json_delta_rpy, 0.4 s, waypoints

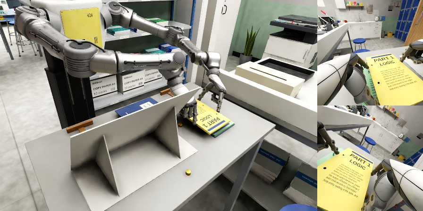R 754 15 57, 2 7 -100, 95 -30 0, 68, tips 9 -8 133, 17 103 137, 7 47 81, -11 43 72. L 789 168 56, -12 -52 -85, -98 19 2, 71, tips 9 8 133, 16 -109 135, 6 -47 81, -11 -43 71. Base. Camera 1054 -636 565, -48 69 -55, 81 59 4

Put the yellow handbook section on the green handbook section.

{"right": {"position": {"x": 0.1, "y": 4.7, "z": 1.3}, "rotation": {"roll": 0.3, "pitch": -0.2, "yaw": 0.0}, "grip": 0.62, "thumb": {"thumb_x": 0.5, "thumb_y": 2.5, "thumb_z": 0.5}, "index": {"index_x": 2.9, "index_y": -1.4, "index_z": 0.9}, "middle": {"middle_x": -0.2, "middle_y": -0.3, "middle_z": 0.5}, "ring": {"ring_x": 0.6, "ring_y": -0.3, "ring_z": -0.2}}, "left": {"position": {"x": -1.3, "y": -6.2, "z": 0.5}, "rotation": {"roll": -0.4, "pitch": 0.1, "yaw": 0.1}, "grip": 0.53, "thumb": {"thumb_x": 0.5, "thumb_y": -3.5, "thumb_z": 0.7}, "index": {"index_x": 4.0, "index_y": 11.3, "index_z": 3.0}, "middle": {"middle_x": -0.2, "middle_y": 0.3, "middle_z": 0.5}, "ring": {"ring_x": 0.6, "ring_y": 0.3, "ring_z": -0.2}}, "base": {"forward": -0.2, "left": 0.0, "turn_left": 0.0}}
